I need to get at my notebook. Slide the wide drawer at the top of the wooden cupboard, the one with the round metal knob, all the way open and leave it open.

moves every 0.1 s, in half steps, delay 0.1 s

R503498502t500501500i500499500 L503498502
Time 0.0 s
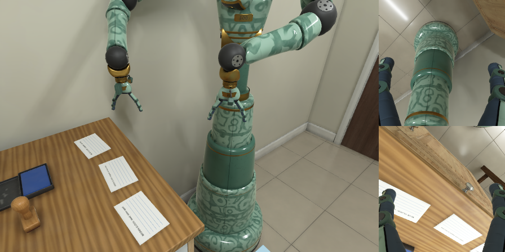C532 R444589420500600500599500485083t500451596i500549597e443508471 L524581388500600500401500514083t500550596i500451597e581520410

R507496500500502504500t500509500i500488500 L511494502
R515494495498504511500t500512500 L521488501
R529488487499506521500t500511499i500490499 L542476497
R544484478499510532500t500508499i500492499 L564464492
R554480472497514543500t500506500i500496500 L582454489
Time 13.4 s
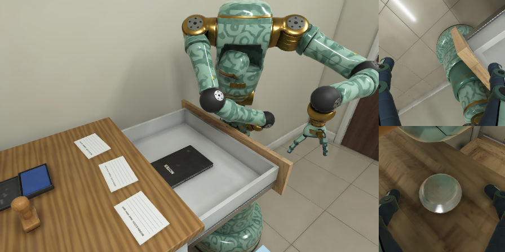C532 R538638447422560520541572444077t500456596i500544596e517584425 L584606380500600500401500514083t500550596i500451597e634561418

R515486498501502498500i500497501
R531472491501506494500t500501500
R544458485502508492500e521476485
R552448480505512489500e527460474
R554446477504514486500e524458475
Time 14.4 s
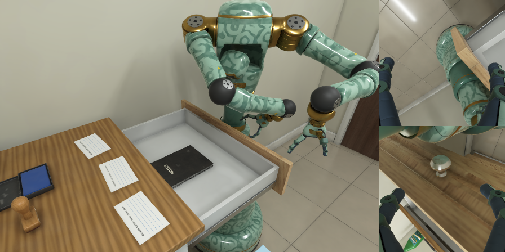C532 R554623440433567532543570442070t500459596i500540597e524573419 L584606380500600500401500514083t500550596i500451597e634561418

hold
hold
hold
hold
hold
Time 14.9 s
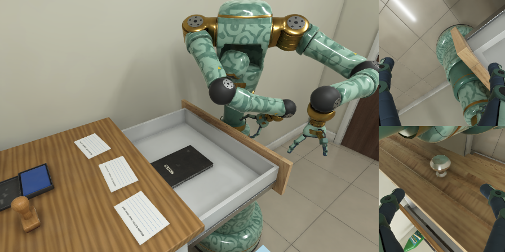C532 R554624440433567532543570442070t500459596i500540597e524573419 L584606380500600500401500514083t500550596i500451597e634561418

hold
hold
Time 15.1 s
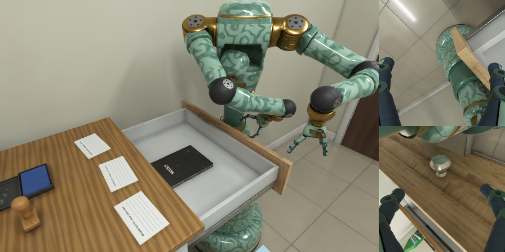C532 R554624440433567532543570442070t500459596i500540597e524573419 L584606380500600500401500514083t500550596i500451597e634561418

hold
hold
hold
hold
hold
R499498502
done
